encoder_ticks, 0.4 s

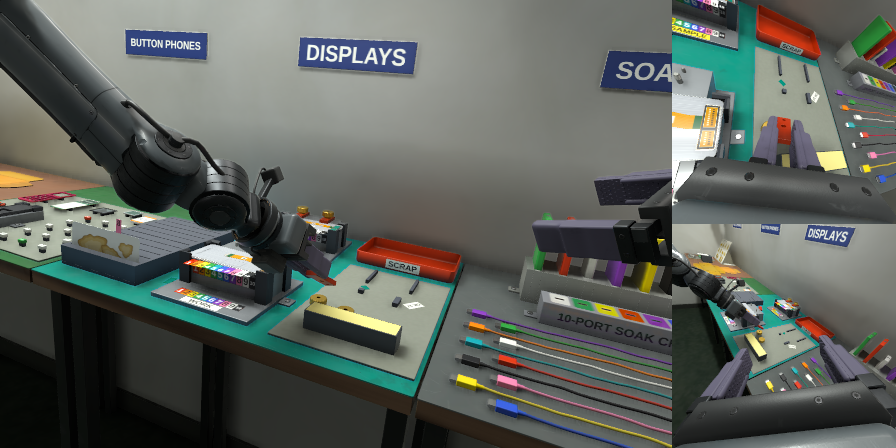R joints -66 48 -24 143 9 7 154, 173 -89 250, 69 68 -26, 72 -58 38, 94. L joints 4 67 -78 118 30 -17 -119, 326 217 80, 69 -41 -59, -30 -91 28, 21. Torso joints 592. Base. Camera -270 28 316, 93 26 -25, 29 -95 10
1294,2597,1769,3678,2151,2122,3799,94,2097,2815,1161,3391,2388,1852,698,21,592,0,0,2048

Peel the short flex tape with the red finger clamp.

1295,2597,1770,3678,2151,2122,3799,94,2213,2785,1234,3425,2082,1628,983,0,592,0,0,2048
